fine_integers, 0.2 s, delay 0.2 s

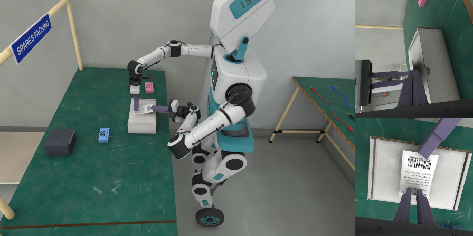R 542 -32 94, 0 0 -100, -11 99 0, 13. L 441 -33 97, 89 -37 -27, -31 -4 -95, 0. Base. Camera 337 1004 927, -3 -76 -65, -99 -4 10
54161,-3151,9351,1737,-31329,9,1305,44095,-3330,9750,-13044,16723,-14012,6,0,0,0

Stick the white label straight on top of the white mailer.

54183,-3139,8503,1731,-31342,-13,1305,44091,-3330,9786,-13035,16728,-14011,6,4,1,0
